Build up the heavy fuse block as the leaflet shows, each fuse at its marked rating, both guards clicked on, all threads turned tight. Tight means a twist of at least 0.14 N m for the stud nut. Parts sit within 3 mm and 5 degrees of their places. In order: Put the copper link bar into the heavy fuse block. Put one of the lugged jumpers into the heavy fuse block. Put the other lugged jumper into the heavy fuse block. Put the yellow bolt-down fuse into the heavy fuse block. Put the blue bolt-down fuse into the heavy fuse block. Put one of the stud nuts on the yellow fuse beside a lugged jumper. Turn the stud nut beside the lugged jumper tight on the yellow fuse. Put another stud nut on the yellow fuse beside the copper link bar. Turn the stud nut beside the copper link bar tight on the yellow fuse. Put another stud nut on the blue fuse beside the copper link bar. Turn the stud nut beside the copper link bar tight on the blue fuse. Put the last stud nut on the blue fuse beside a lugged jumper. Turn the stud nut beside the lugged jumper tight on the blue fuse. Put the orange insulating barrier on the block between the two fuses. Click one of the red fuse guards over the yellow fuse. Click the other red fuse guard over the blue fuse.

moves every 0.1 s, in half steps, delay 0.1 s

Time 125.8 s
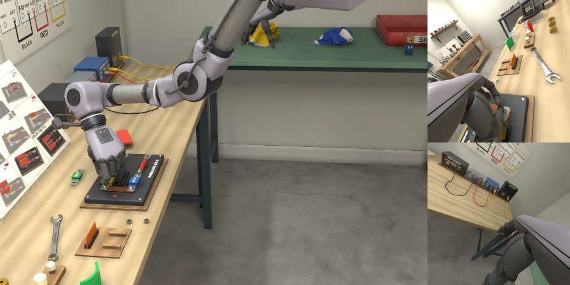C527 R536632702500600500414500550096t515488623i526605624m505606625r484606622l460602603e632567660 L426666520500600499441501581001t515466609i522444610m505456563r488457556l472460551e487599523

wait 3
L501504499501500499500
L501508499
L501510499
L500508500501500501500
L500508500
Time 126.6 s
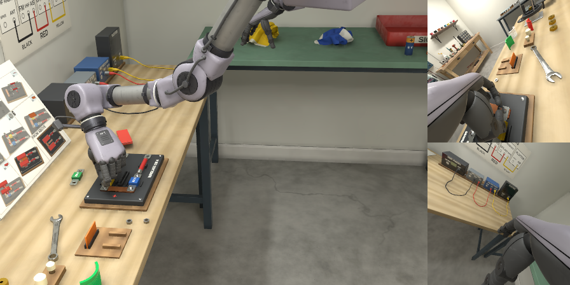C527 R536632702500600500414500550096t515488623i526605624m505606625r484606622l460602603e632567660 L426667520501600500441501581001t515466609i522444610m505456563r488457556l472460551e487599522

L501508499
L500506500
hold
hold
L501504499500530500500t501494498i499506497
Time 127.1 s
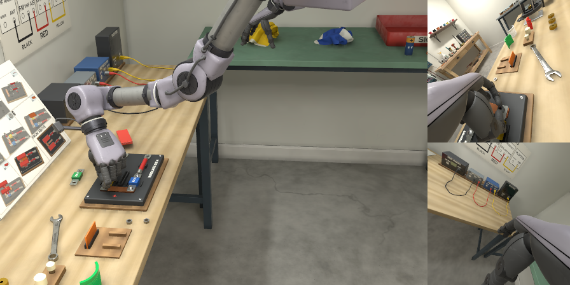C527 R536632702500600500414500550096t515488623i526605624m505606625r484606622l460602603e632567660 L426668520500600500441500581001t515466608i522444609m505456563r488457556l472460551e487599522

L500504497500566500500t501492497i499508496
L500504497500596500500l500500499
L500504497500616500500
L500504497500622500500t502492496m500499500
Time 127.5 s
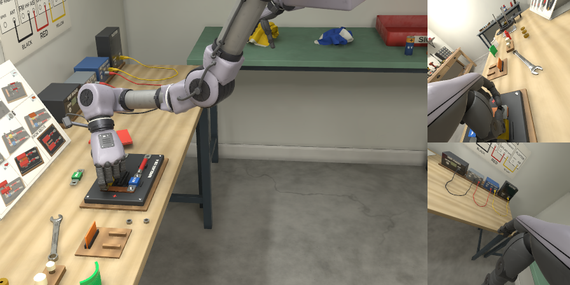C527 R536632702500600500414500550096t515488623i526605624m505606625r484606622l460602603e632567660 L426668520500600501478499597001t514466608i522444609m505456563r488457556l472460551e496604521

L499504499500628500500
L499504499500628500500
L499504499501628501500
L499504499501626501500
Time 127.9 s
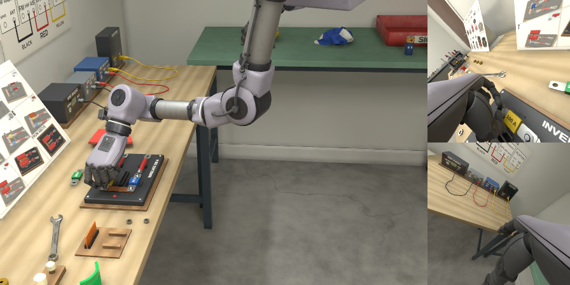C527 R536632702500600500414500550096t515488623i526605624m505606625r484606622l460602603e632567660 L425668520501600501561499579002t514467608i522445609m505455563r488457556l472460551e516610510

L499504501501626501500
L499504501500626503500
L499504501501628501500
L500504500501624501500
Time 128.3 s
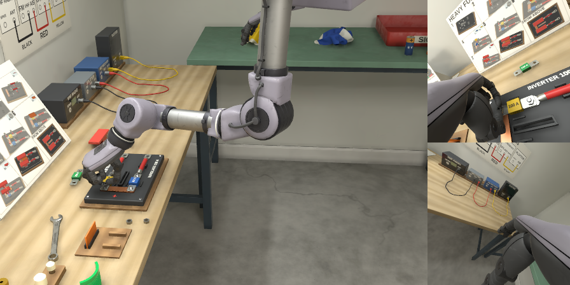C527 R536632702500600500414500550096t515488623i526605624m505606625r484606622l460602603e632566660 L424669520501600500600499502002t514467608i522445609m505455563r488457556l472460551e524610491

L500504500501624501500
L501504501501622501500
L501504501501620499500
L501504501501622499500
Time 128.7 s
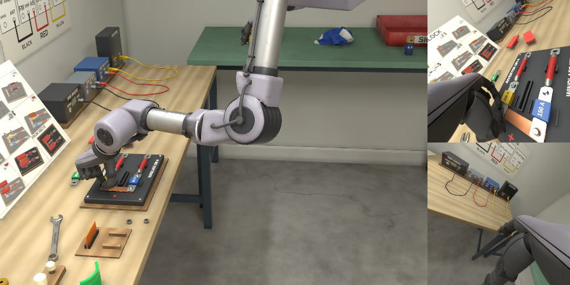C527 R536632702500600500414500550096t515488623i526605624m505606625r484606622l460602603e632567660 L424669521500600499566500425002t514467608i522445609m505455563r488457556l472460551e513604474

L501504501503626500500
L501504501503628500500
L503504500501626499500
L503504500500628500500
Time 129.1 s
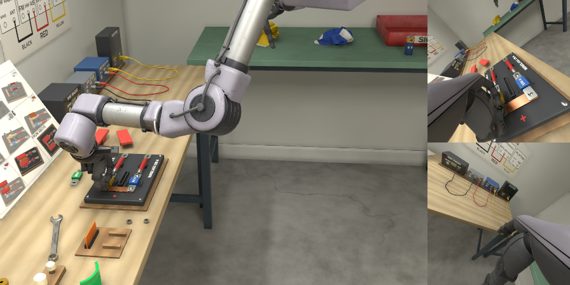C527 R536632702500600500414500550096t515488623i526605624m505606625r484606622l460602603e632567660 L425669521500600500485500401002t515467607i522444609m505455563r488457556l472460551e493599479

L503504500500626500500
L503502500499628499500t502492498i499509496
L504502499499624499500
L503502500500588497500
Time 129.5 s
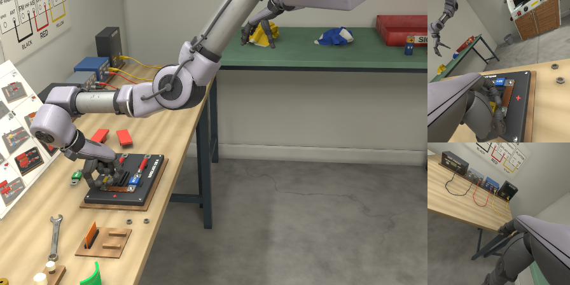C527 R536632702500600500414500550096t515488623i526605624m505606625r484606622l460602603e632567660 L425669521499600500413500450002t515466607i522444609m505455563r488457556l472460551e477595502

L503502500500540497500
hold
hold
L501500501t502493497i499508495
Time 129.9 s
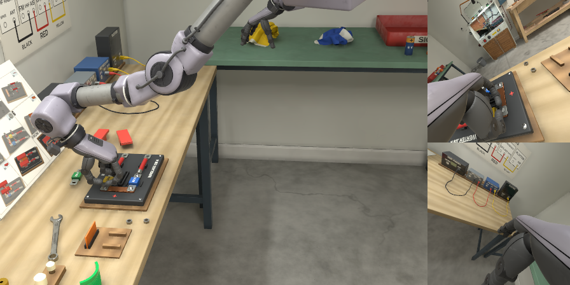C527 R536632702500600500414500550096t515488623i526605624m505606625r484606622l460602603e632567660 L426669521500600501401501487002t515466608i522444610m505455563r488457556l472460551e473592512

L500498503t501497499i500503498
L500498503500496500500t500500499i500499500
L500498503500484500500t500501500
L499500501499444501500i500498500
L496502499499402501500t500502500
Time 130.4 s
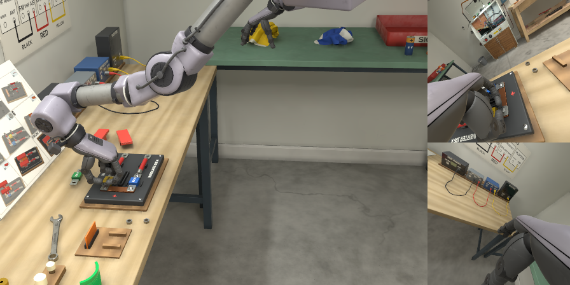C527 R536632702500600500414500550096t515488623i526605624m505606625r484606622l460602603e632566660 L426668522500600501401501483002t515467608i522444610m505455563r488457556l472460551e473592511

L497502494500380500500t500502500i500496500m500501504r500501503l500501503
L496500496501376499500t500501500m500501506r500501505l500501504
L496500499503378500500m500500506r500501505l500501504
L499498499503376500500m500500506r500501506l500501505
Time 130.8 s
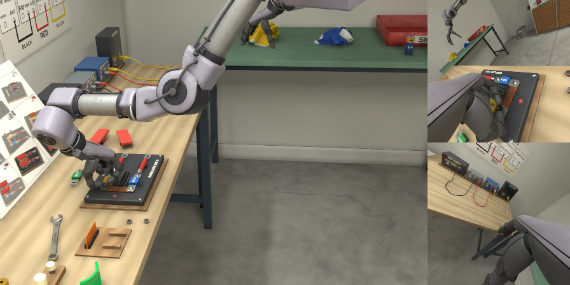C527 R536632702500600500414500550096t515488623i526605624m505606625r484606622l460602603e632566660 L425669521500600499441499419006t515469608i522440610m505456566r488458558l473461553e483597492

L500498497503376500500m500501505r500501505l500501504
L500500497501374501500m500501504r500501504l500501504
L499500499503380503500
L501500499503380503500m500500501
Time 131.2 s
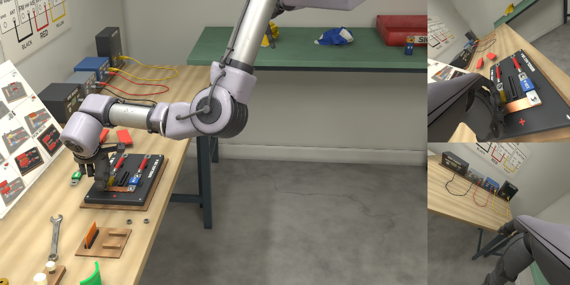C527 R536632702500600500414500550096t515488623i526605624m505606625r484606622l460602603e632566660 L424669520502600499524498403006t515469608i522439610m505456573r489460565l473462558e501601473

L501500496500382503500
L500498497500384503500
L500498500500380503500
L503500500497378503500
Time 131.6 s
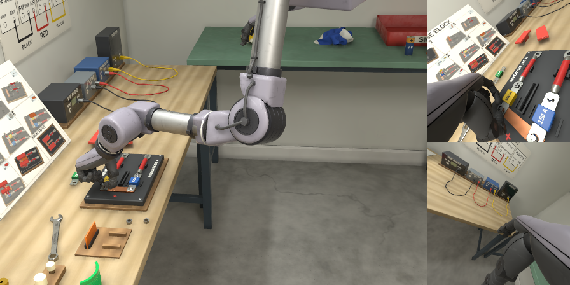C527 R536632702500600500414500550096t515488623i526605624m505606625r484606622l460602603e632567660 L424669520502600501589499454006t515469608i522439610m505456574r489460566l473462559e519607479

L503500500496376501500
L503498500496376501500
L501498499497376500500
L503498500497374500500
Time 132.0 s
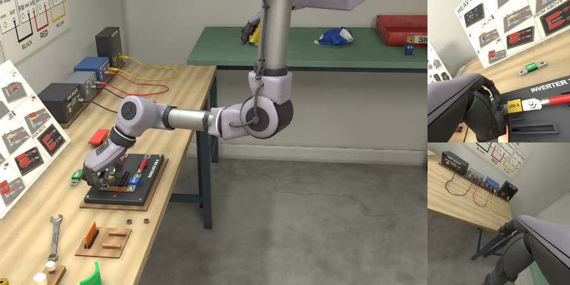C527 R536632702500600500414500550096t515488623i526605624m505606625r484606622l460602603e632567660 L425669519501600501593498537006t515469608i522439610m505456574r489460566l473462559e524611499

L503498503497376500500
L503498503497374500500
L501498504496376499500
L501500504497376497500
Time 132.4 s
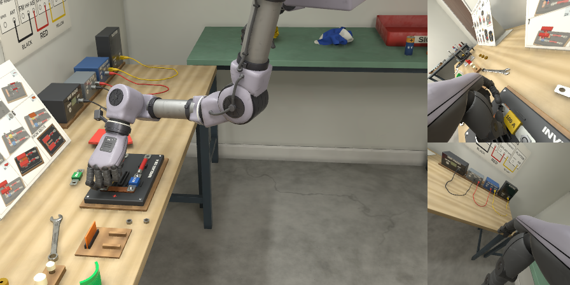C527 R536632702500600500414500550096t515488623i526605624m505606625r484606622l460602603e632567660 L426669520500600502530498595006t515469608i522439610m505456574r489460566l473462559e510609515

L500500503497374497500
L501500501497380497500
L501500501499418496500t501499501
L500500500500462497500
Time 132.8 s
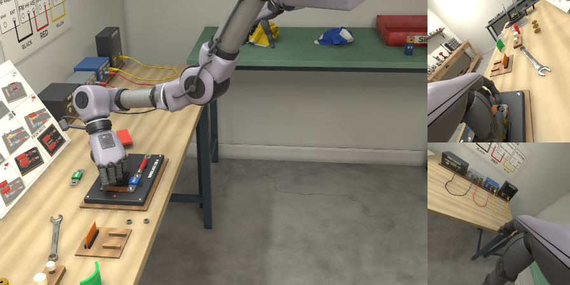C527 R536632702500600500414500550096t515488623i526605624m505606625r484606622l460602603e632567660 L426669520499600501446499584005t515468608i522439610m505456574r489460566l473462559e489600522

L503500500
hold
hold
L499500499500502500500t500500499i500501500
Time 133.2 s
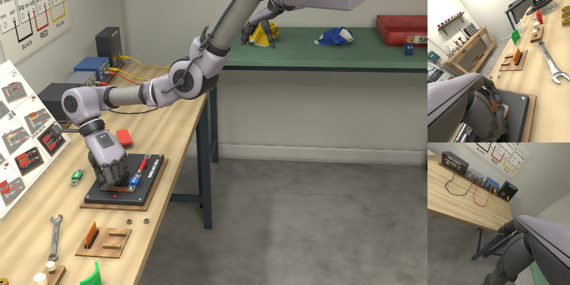C527 R536632702500600500414500550096t515488623i526605624m505606625r484606622l460602603e632567660 L426669521500600501433500574005t516468609i522439610m505456574r489460566l473462559e485598523

L499500499500506500500i500505500
L500502500500512500500
L500502500500522500500i500505500
L500500497500558500500i500501499
